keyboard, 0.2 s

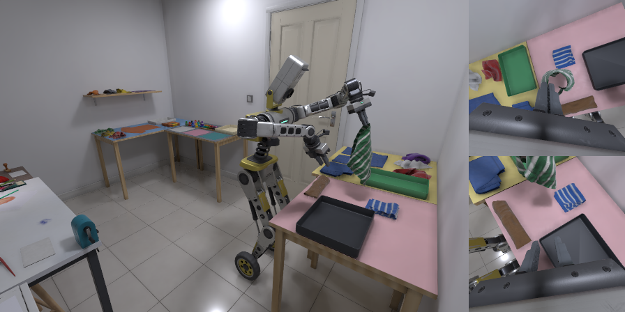R 437 425 1048, 54 83 15, 49 -17 -86, 30. L 680 255 1180, 37 90 -25, -90 27 -35, 2. Base. Camera 1429, -1 34 94, 100 2 0

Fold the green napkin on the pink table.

R> d11 f3 w6 i2 e2 l3 L> d3 k2 q6 j2 x2
